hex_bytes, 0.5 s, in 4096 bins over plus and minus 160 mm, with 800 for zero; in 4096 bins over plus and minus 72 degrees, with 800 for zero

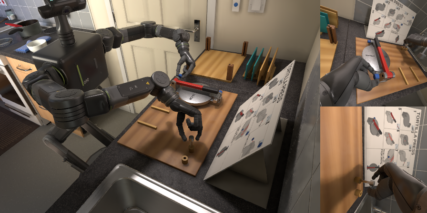R 54 574 523, 0 71 -71, 100 0 0, 16, tips 15 25 124, 15 68 125, 6 44 74, -10 41 66, -21 39 60. L 49 577 944, -54 55 -63, -83 -26 49, 5, tips 16 -32 125, 15 -61 126, 7 -44 68, -10 -42 60, -21 -40 54. Base. Camera 657, -6 63 77, 100 9 0

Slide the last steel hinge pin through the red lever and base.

800800800800800800F647FE88D8017FD7BF7FF800800800800800800800800800800800800800800800FFF800800800800800800800800800800800800800800800800800800
